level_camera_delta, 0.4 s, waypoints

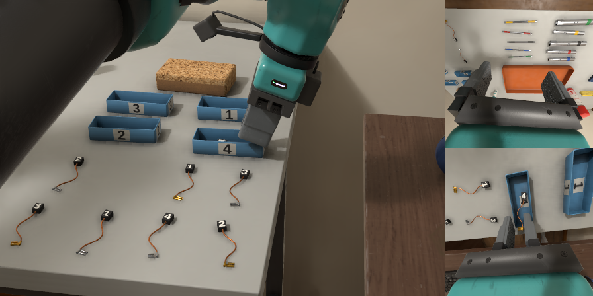R 36 394 749, -33 94 5, 14 -1 99, 20. L -477 187 665, 0 100 0, -94 0 34, 94. Camera 432, -1 49 87, 100 2 0

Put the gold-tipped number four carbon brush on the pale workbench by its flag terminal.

R501502500499500501500 L500500500
